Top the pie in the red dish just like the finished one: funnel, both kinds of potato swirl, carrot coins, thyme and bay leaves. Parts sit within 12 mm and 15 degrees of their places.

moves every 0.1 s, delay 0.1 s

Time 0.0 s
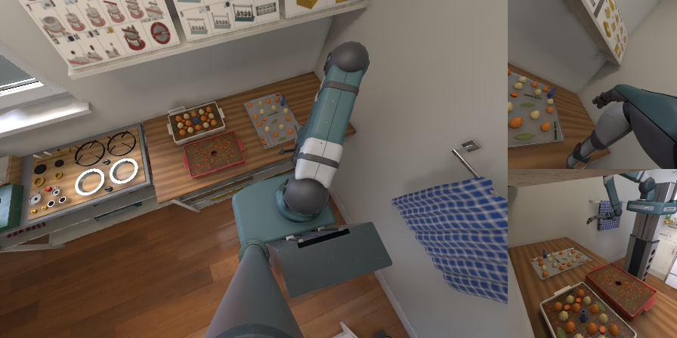C569 R561692369512588546530452583096t515488623i521606624m504606625e559577349

hold
B500500497
B500500491
B500500481
B500500471
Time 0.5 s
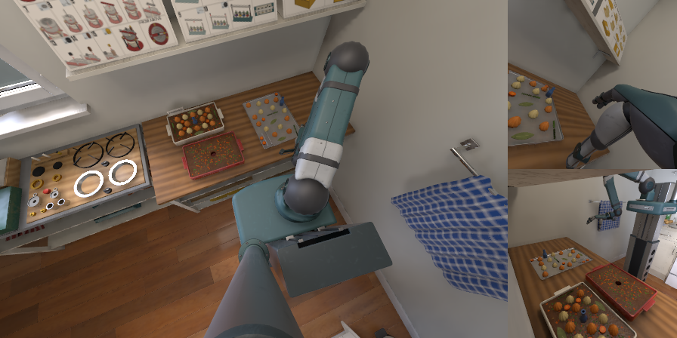C569 R561692369512588546530452583096t515488623i521606624m504606625e558577349

R501500500 B499500461
B499500453
B500500445
B500500438
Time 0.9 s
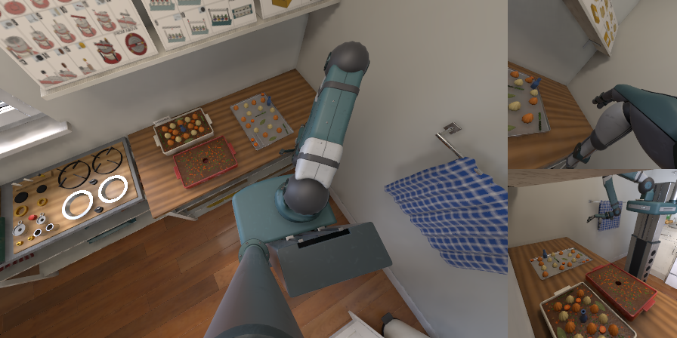C569 R561692369512588546530452583096t515488623i521606624m504606625e557577349

B499500433
R501500500 B499500427
B499500424
B499500420
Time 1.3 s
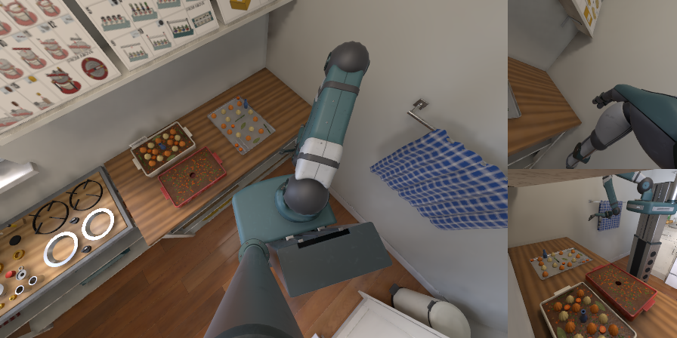C569 R561692369512588546530452583096t515488623i521606624m504606625e556577350

R500500500500500500500 B499500419
B499500418
B499500419
B500500421
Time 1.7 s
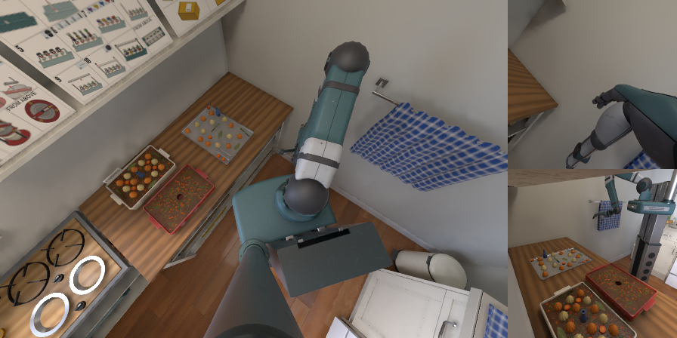C569 R561693369512588546530452583096t515488623i521606624m504606625e556577349

B500500423
B499500427
B499500433
B499500439
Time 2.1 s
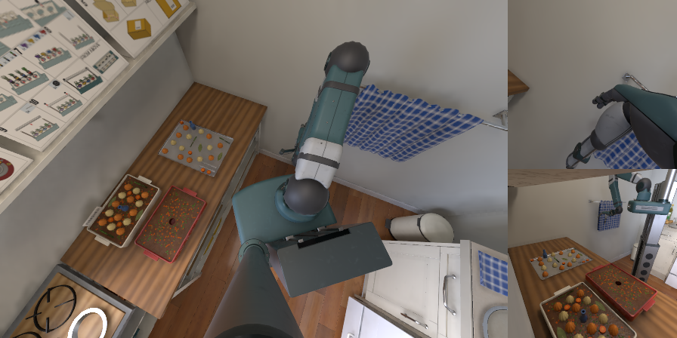C569 R561693369512588546530452583096t515488623i521606624m504606625e557577349

B499500446
B500500454
B500500463
R499500500 B500500472
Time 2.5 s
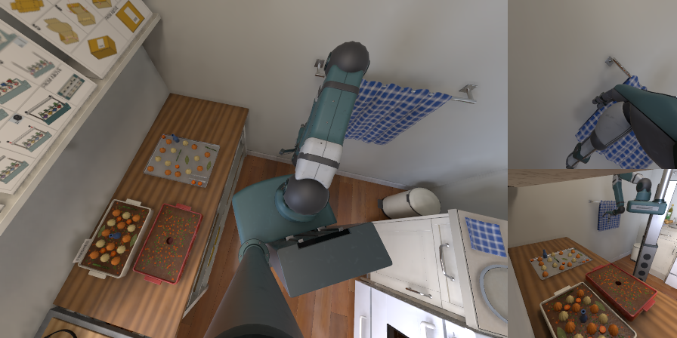C569 R561692369512588546530452583096t515488623i521606624m504606625e557577349

B500500481
B500500490
B505500495
B519500491
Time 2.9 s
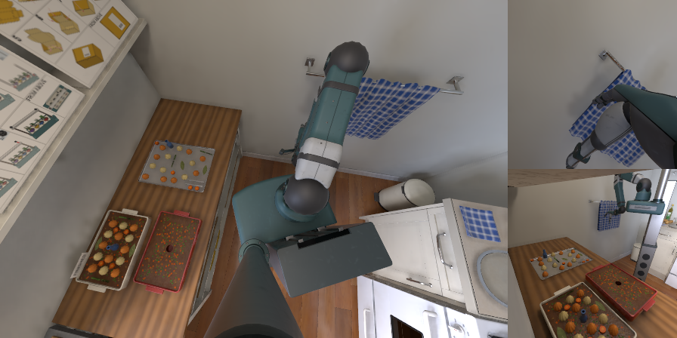C569 R561692369512588546530452583096t515488623i521606624m504606625e559577349

B535500483
B547499476
B551499472
B550499473
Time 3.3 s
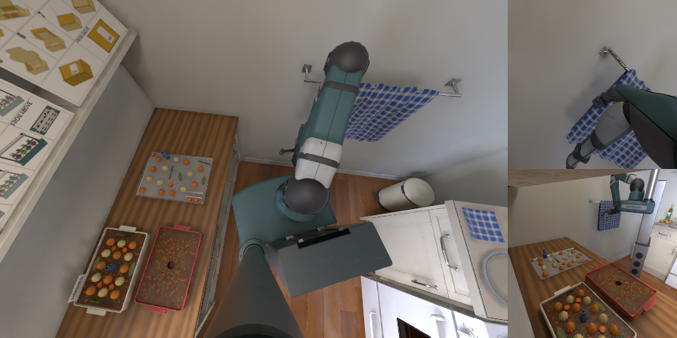C569 R561693369512588546530452583096t515488623i521606624m504606625e559577346

B541499478
B528500485
B512500496
B502500507
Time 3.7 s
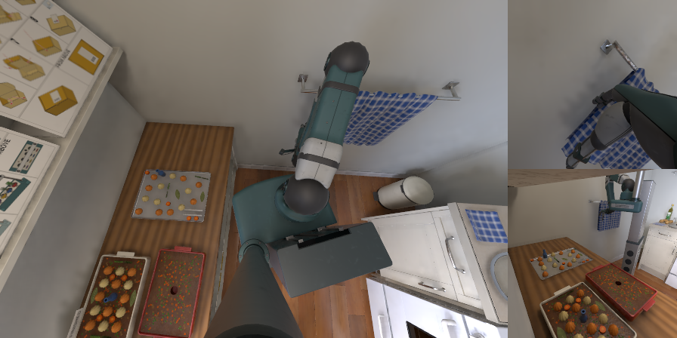C569 R561693369512588546530452583096t515488623i521606624m504606625e559577347

B500500519
B502500532
R498501503 B504500543
B505500553
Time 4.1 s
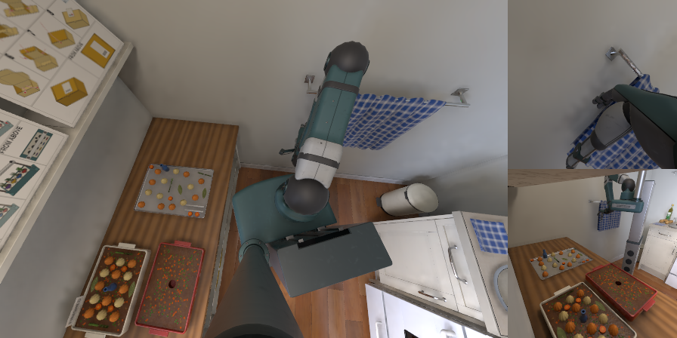C569 R561693369512588546530452583096t515488623i521606624m504606625e560577348

R499499499500500500500 B506500561
B507500568
B507500574
B507500578
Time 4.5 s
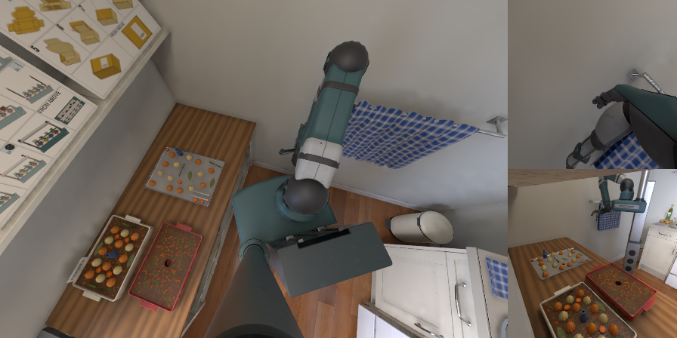C569 R560692369512588546530452583096t515488623i521606624m504606625e561577348

B507500578
B507500576
B507500574
B507500569
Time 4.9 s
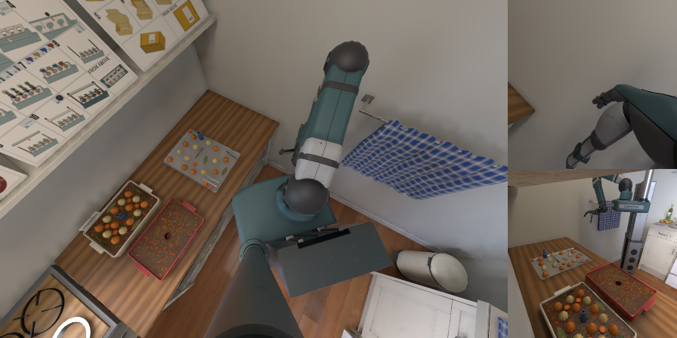C569 R560692369512588546530452583096t515488623i521606624m504606625e561577348

B506500563
B505500554
B504500544
B504500532
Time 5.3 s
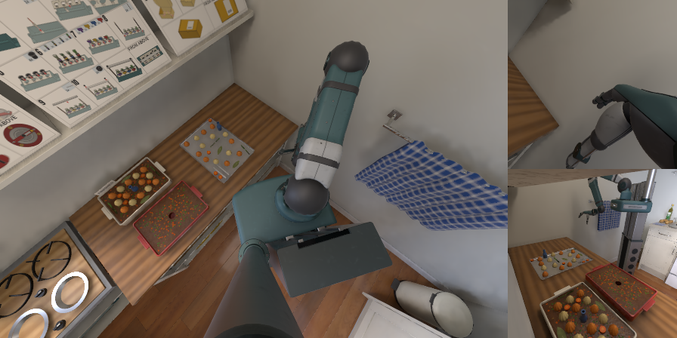C569 R560692369512588546530452583096t515488623i521606624m504606625e560577348

B502500520
R501500500 B501500508
hold
hold
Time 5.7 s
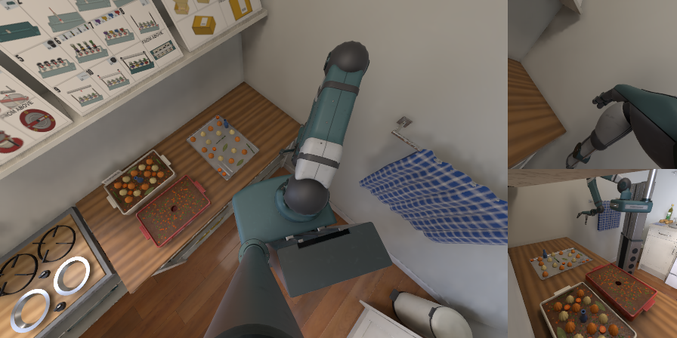C569 R561692369512588546530452583096t515488623i521606624m504606625e559577349

hold
hold
hold
R492497505499497500500t500505501i500495501m500494500
